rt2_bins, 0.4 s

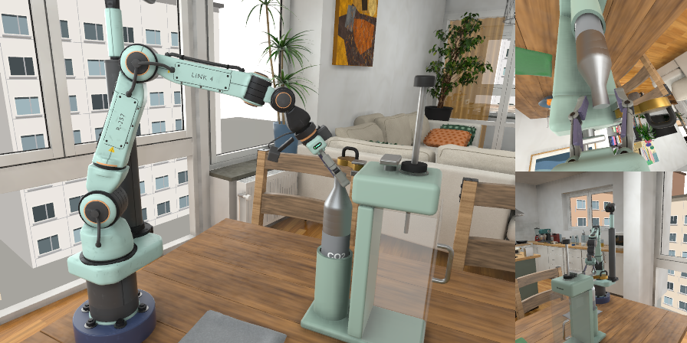R 404 263 344, 52 33 -78, -54 84 0, 43. Camera 606 -471 551, -46 85 -26, 88 48 1

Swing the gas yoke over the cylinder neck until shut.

0 116 123 160 134 137 115 137
